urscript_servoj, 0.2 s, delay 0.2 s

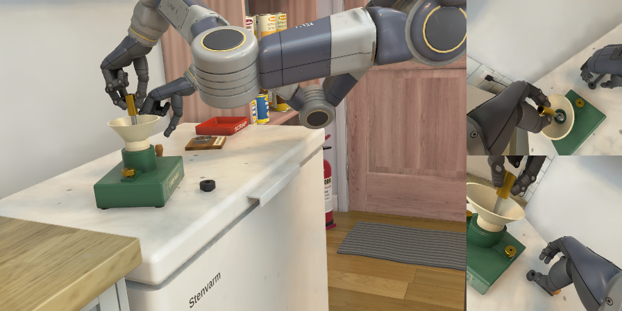R joints 31 47 -50 93 26 -67 19, 627 -128 954, 29 12 -95, 93 20 31, 27, tips 15 26 124, 23 68 125, 6 67 125, -10 40 66, -22 39 59. L joints 14 86 -64 71 54 -84 37, 624 25 1049, 0 0 -100, -97 23 0, 13, tips 15 -33 124, 24 -60 125, 7 -61 126, -10 -40 61, -21 -39 55. Torso joints 543. Base. Camera 240 1001 1208, 18 -95 -27, -98 -16 -8
servoj([0.5358, 0.8276, -0.8703, 1.6203, 0.4521, -1.1719, 0.3318]) # right
rq_move(183) # right
set_thumb([0.015, 0.026, 0.124]) # right
set_index([0.023, 0.068, 0.125]) # right
set_middle([0.006, 0.067, 0.125]) # right
set_ring([-0.010, 0.040, 0.066]) # right
set_little([-0.022, 0.039, 0.059]) # right
servoj([0.2435, 1.5094, -1.1208, 1.2412, 0.9456, -1.4583, 0.6491]) # left
rq_move(221) # left
set_thumb([0.015, -0.033, 0.124]) # left
set_index([0.024, -0.060, 0.125]) # left
set_middle([0.007, -0.061, 0.126]) # left
set_ring([-0.010, -0.040, 0.061]) # left
set_little([-0.021, -0.039, 0.055]) # left
set_torso([0.543])
set_base([0.000, 0.000, 0.0000])

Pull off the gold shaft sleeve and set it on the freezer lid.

servoj([0.5921, 0.6514, -0.9150, 1.8476, 0.3801, -0.9579, 0.2707]) # right
rq_move(184) # right
servoj([0.2518, 1.5866, -1.0617, 1.1730, 0.9913, -1.5105, 0.5737]) # left
rq_move(255) # left
set_thumb([0.016, -0.043, 0.121]) # left
set_index([0.023, -0.055, 0.124]) # left
set_middle([0.006, -0.056, 0.123]) # left
set_ring([-0.010, -0.041, 0.058]) # left
set_little([-0.021, -0.040, 0.052]) # left
set_torso([0.544])
set_base([0.000, 0.000, -0.0002])
